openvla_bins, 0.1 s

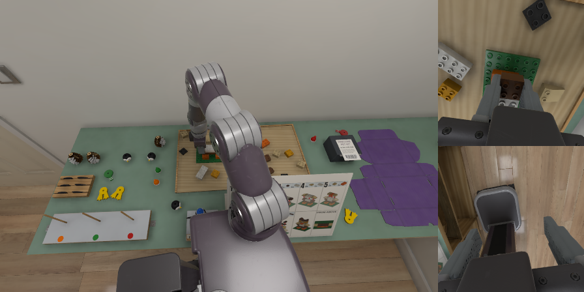R 388 492 431, 0 55 84, 16 83 -54, 94. L -82 9 946, 0 54 84, -4 -84 54, 31. Base. Head 81 57. Camera 868, 0 -55 -84

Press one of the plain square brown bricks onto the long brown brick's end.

128 128 128 128 128 128 255 129 128 127 128 128 128 118 128 128 128 128 128
